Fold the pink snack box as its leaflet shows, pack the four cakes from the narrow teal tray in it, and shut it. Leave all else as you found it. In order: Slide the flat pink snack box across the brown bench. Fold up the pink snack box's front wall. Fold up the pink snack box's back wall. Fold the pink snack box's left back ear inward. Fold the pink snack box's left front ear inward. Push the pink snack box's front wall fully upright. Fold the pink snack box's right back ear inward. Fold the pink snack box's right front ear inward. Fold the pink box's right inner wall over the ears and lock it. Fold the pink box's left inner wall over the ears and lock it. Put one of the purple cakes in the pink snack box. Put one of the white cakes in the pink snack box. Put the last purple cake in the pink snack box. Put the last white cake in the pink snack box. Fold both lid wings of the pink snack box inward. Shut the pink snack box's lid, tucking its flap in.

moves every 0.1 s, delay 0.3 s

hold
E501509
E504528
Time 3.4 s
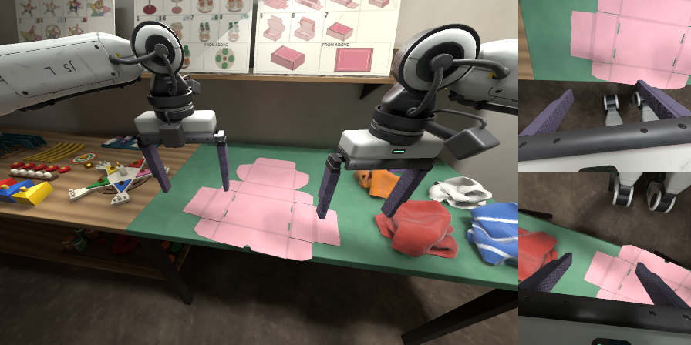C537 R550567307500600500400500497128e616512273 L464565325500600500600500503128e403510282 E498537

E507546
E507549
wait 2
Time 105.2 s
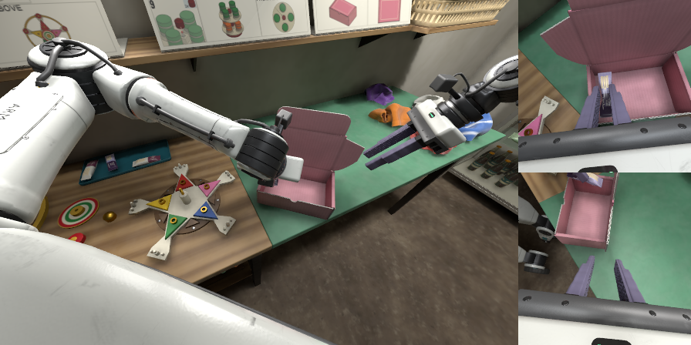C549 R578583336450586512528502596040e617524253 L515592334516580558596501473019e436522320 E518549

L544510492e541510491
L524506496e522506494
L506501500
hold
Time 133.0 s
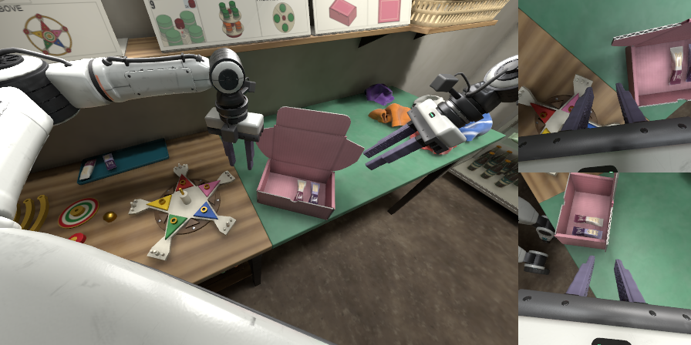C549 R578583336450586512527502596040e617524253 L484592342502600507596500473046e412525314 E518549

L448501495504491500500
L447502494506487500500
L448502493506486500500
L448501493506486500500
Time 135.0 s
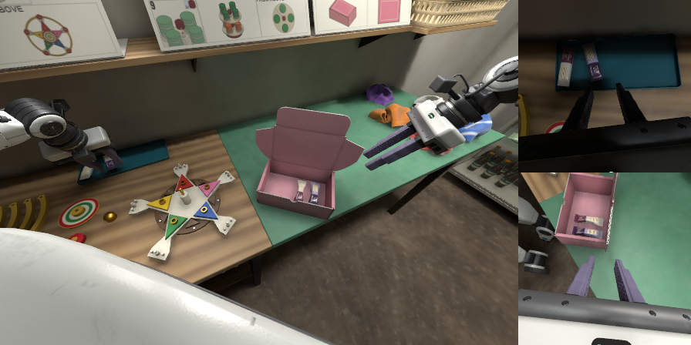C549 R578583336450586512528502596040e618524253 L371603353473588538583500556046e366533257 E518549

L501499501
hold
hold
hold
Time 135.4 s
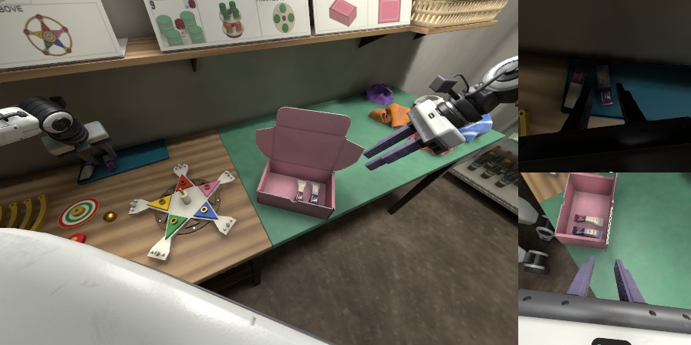C549 R578583336450586512528502596040e618524253 L361605362467586539576500565046e367532264 E518549

L497503502500501500500
L494507505500502500500
L493513507
L493516507
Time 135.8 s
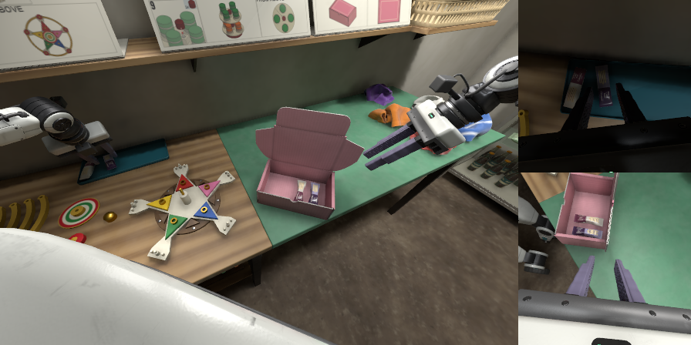C549 R578583336450586512528502596040e617524253 L361605362467586539577500564046e367532264 E518549

L495515507
L496512506
L498507503
hold
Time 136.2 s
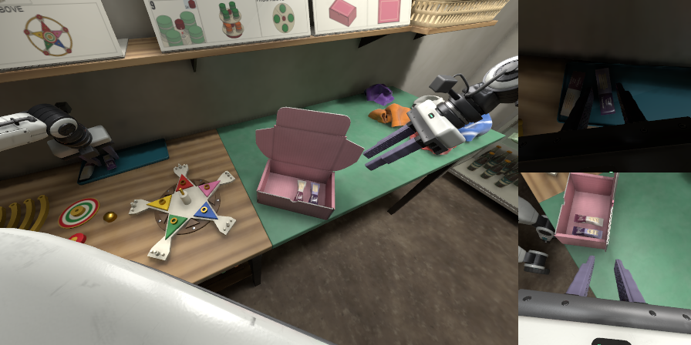C549 R578583336450586512528502596040e617524253 L358611365468586540578500563046e368532266 E518549

hold
L500500500500500500473
hold
hold
hold
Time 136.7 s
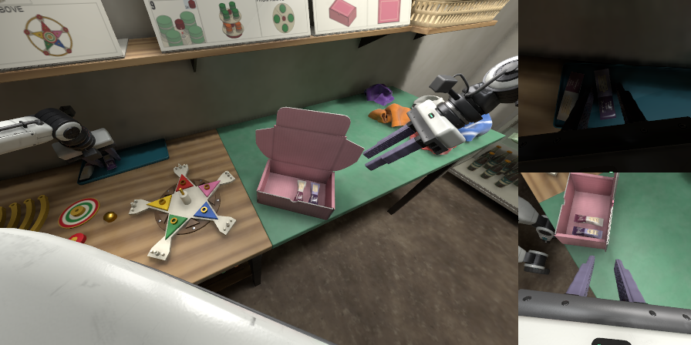C549 R578583336450586512528502596040e617524253 L357613366468586540578500563046e369533269 E518549

hold
hold
L500499500
L500495500
L500490500
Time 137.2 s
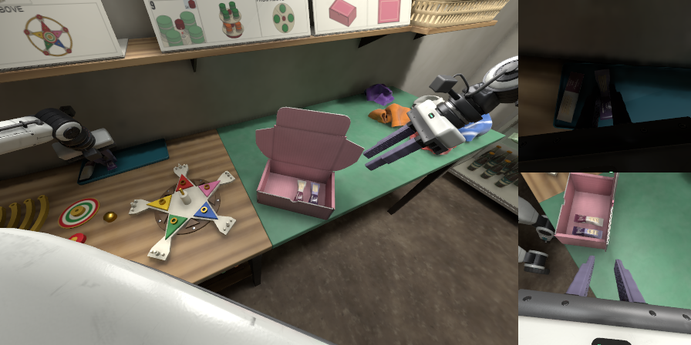C549 R578583336450586512528502596040e617524253 L357613366468586540578500563019e369533269 E518549

L503485496
L505483492
L504488495
hold
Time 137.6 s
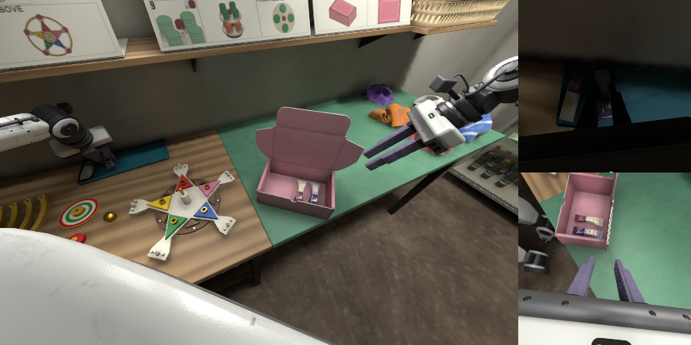C549 R578583336450586512528502596040e617524253 L357610366468586540578500563019e369533268 E518549

hold
hold
L503499497500501500500
L518497485500505500500e496502483
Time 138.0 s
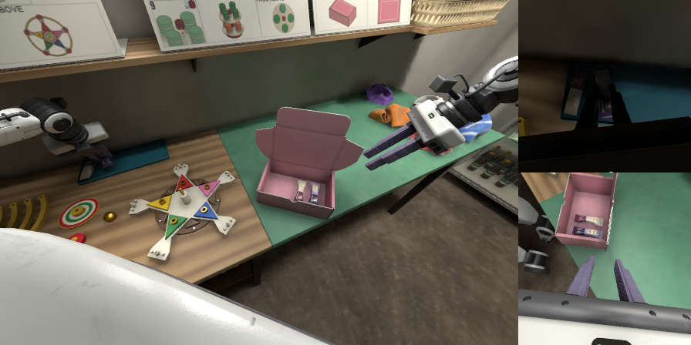C549 R578583336450586512528502596040e617524253 L359606364468586540578500563019e368532265 E518549

L533494472500510500500e494503470
L538491466500512500500e494503465
L540491466500512500500e495502467
L541493467500513500500
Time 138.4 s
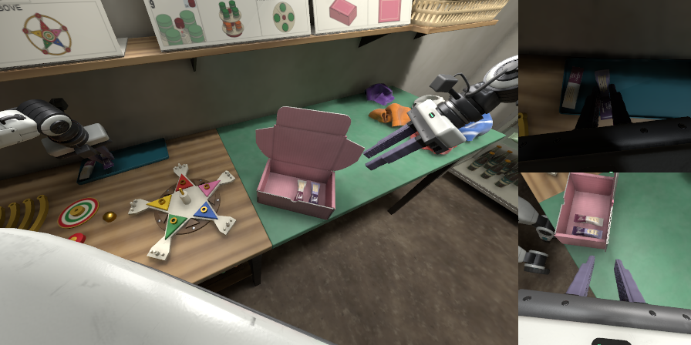C549 R578583336450586512527503596040e618524253 L364605359470586541581500559019e367532262 E518549

L542492469499513500500
L546490478499513500500
L550490488499513499500
L552490494499514499500e500502510
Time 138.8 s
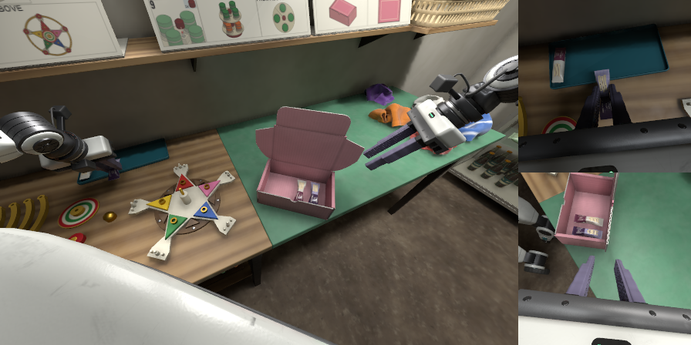C549 R578583336450586512527502596040e617524253 L382601345478585547591500542019e365533247 E518549

L552490495500514500500e501504516
L552491498500514500500
L553493501499514499497
L553496504499514499500
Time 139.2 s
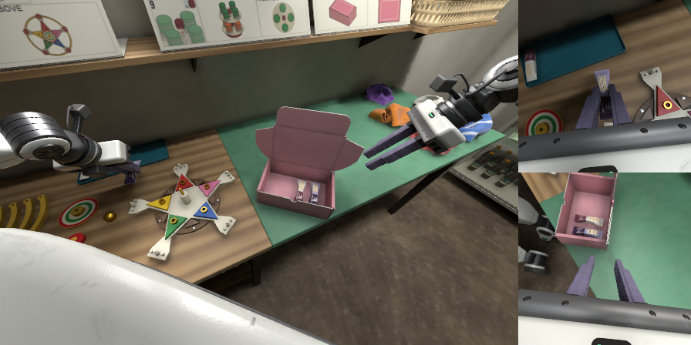C549 R578583336450586512527502596040e617524253 L404596340488586550598500522019e365533247 E518549

L552498507500514500500
L552499507500513500500
L553499507500513499500
L553498507500513499500
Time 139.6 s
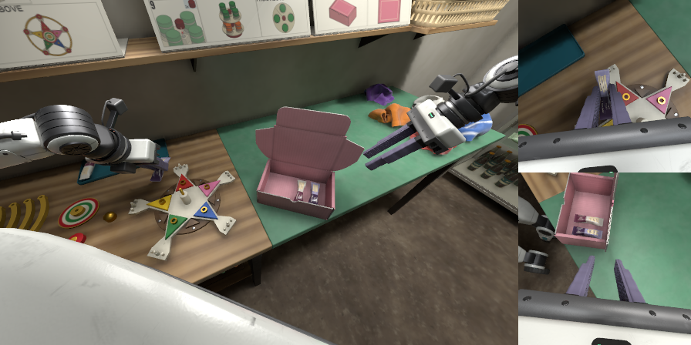C549 R578583336450586512528502596040e617524253 L428594341499586551600500501017e367532261 E518549

L552498507500512499500
Re500500500 L552499507500509500500e528495543
L553499505500506500500e535494545
L552498498500504499500e538495540
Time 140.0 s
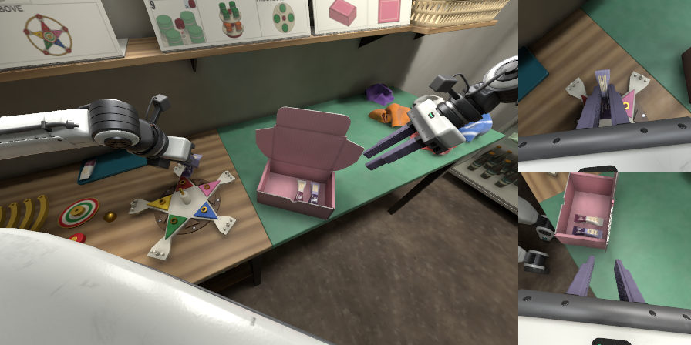C549 R578583336450586512528502596040e617524253 L451593344509586550598500481016e374532280 E518549

L551499491
L551498487
L551499485501500500500
L551500485
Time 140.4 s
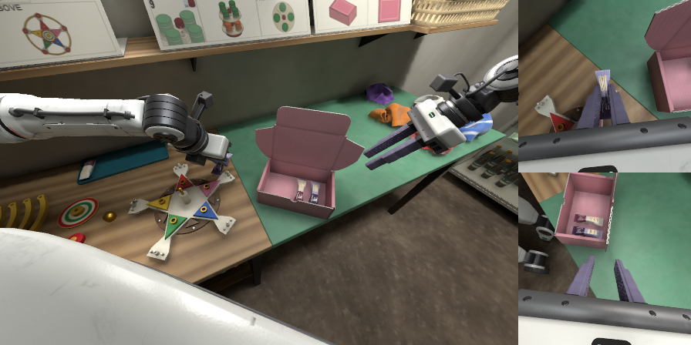C549 R578583336450586512528502596040e617524253 L475592344514586549596500473016e389529300 E518549

L551499486e554497523
L551500487e554497518
Re500502501 L551502489e553500513
L551507491e552504508
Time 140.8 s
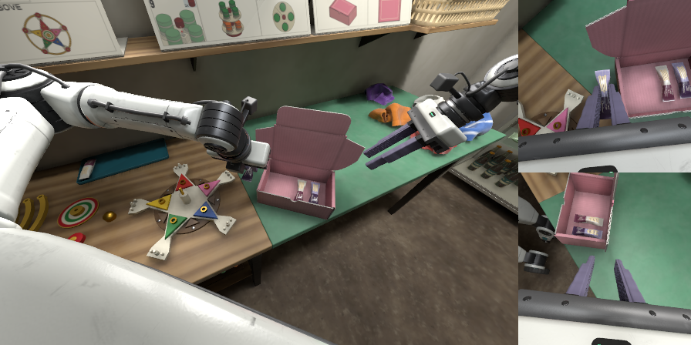C549 R578583336450586512528502596040e617524253 L498592338513586550596501473016e412529315 E518549

L546510494
L528506496
L509502498
hold
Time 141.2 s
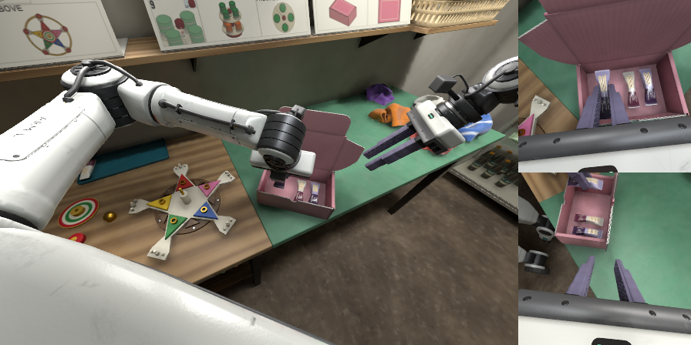C549 R578583336450586512528503596040e617524253 L521594334513586550596501473016e437529321 E518549

hold
hold
hold
L500514503
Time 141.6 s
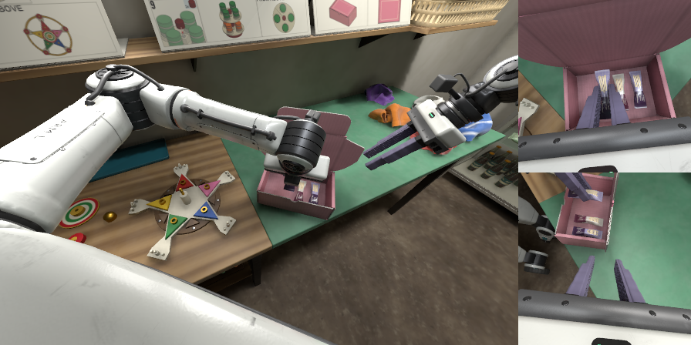C549 R578583336450586512528502596040e618524253 L525596333513586550596500473016e445531321 E518549

L501528506
L501531505
L501528501
L500522499e502510499
L500516500500500500516e500504500
